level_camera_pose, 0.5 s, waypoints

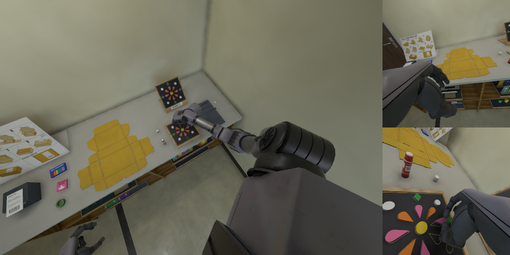R -89 850 436, 0 100 0, -97 0 23, 5, tips 15 31 109, 22 55 110, 5 45 62, -12 43 56, -28 40 51. L -383 647 -166, 23 94 26, 76 -1 -64, 50, tips 15 -14 124, 23 -79 125, 5 -79 125, -11 -41 66, -27 -38 59. Base. Head -60 65. Camera 1660, 0 90 43, 100 0 0
R478712359500600500403500523005t500500500i500500500m500500500r500500500l500500500 L404662208523594526576499436050t500500500i500500500m500500500r500500500l500500500 B500500500 E500500

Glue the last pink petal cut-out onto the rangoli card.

R477715359499600500401499511000t501508496i499492495 Li500501500m500499500r500500499
